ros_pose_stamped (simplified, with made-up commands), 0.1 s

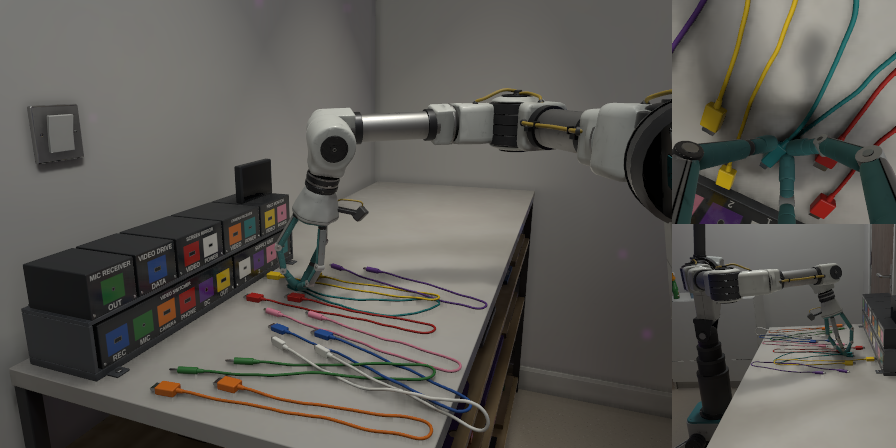R 644 -342 18, 28 -10 -95, 14 99 -6, 8, tips 0 -14 199, 6 6 198, -6 7 198. Base. Camera 199 549 393, 37 -89 -25, -93 -38 -1
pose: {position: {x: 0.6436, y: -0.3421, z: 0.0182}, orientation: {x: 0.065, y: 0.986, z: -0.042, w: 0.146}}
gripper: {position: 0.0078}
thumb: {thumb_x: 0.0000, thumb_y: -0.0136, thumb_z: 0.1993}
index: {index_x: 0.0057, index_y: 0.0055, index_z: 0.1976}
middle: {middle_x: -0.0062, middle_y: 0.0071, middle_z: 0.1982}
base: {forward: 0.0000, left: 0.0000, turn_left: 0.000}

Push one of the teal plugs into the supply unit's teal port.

pose: {position: {x: 0.6433, y: -0.3418, z: 0.0120}, orientation: {x: 0.065, y: 0.984, z: -0.045, w: 0.157}}
gripper: {position: 0.0000}
thumb: {thumb_x: 0.0000, thumb_y: -0.0076, thumb_z: 0.1973}
index: {index_x: 0.0047, index_y: 0.0035, index_z: 0.1966}
middle: {middle_x: -0.0032, middle_y: 0.0020, middle_z: 0.1962}
